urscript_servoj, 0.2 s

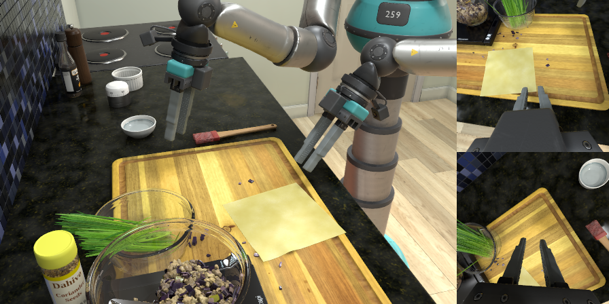R joints 60 -17 39 79 128 105 49, 520 -289 131, 17 -19 -97, -99 -6 -16, 29. L joints 77 27 -97 114 41 -61 61, 429 -64 73, 49 -38 -79, -62 -79 0, 21. Torso joints 329. Camera 1087 133 517, -74 -41 -53, -47 88 -2
servoj([1.0530, -0.2929, 0.6757, 1.3845, 2.2374, 1.8303, 0.8480]) # right
rq_move(164) # right
servoj([1.3454, 0.4790, -1.6946, 1.9927, 0.7175, -1.0609, 1.0676]) # left
rq_move(189) # left
set_torso([0.329])

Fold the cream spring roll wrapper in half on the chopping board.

servoj([1.0172, -0.3311, 0.6365, 1.3609, 2.2649, 1.8019, 0.7612]) # right
rq_move(176) # right
servoj([1.3241, 0.4538, -1.7039, 1.9533, 0.6914, -1.0442, 1.0705]) # left
